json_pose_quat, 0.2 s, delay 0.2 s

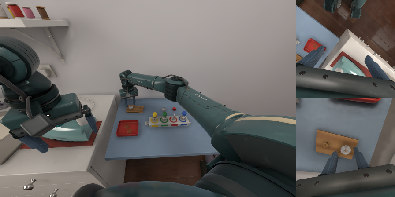R 624 -182 50, 0 0 -100, 11 99 0, 43. L 343 75 247, 0 0 -100, 0 100 0, 110. Base. Camera 106 -41 499, 70 -38 -61, -48 -88 0
{"right": {"position": [0.624, -0.182, 0.050], "rotation": [0.001, -0.054, -0.999, 0.000], "gripper": 0.043}, "left": {"position": [0.343, 0.075, 0.247], "rotation": [0.000, 0.000, -1.000, 0.000], "gripper": 0.110}, "base": [0.000, 0.000, 0.000]}

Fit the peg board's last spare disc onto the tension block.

{"right": {"position": [0.625, -0.182, 0.029], "rotation": [0.002, -0.055, -0.998, 0.003]}}
